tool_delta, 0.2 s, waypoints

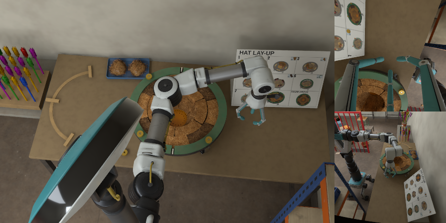R 323 1548 799, 0 100 0, -41 0 -91, 44, tips 0 -28 200, 25 14 200, -24 14 200. Base. Camera 1748, -2 88 47, 100 2 0

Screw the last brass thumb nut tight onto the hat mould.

R431543500499500470499t500500500i500500500m500500500 B500500500
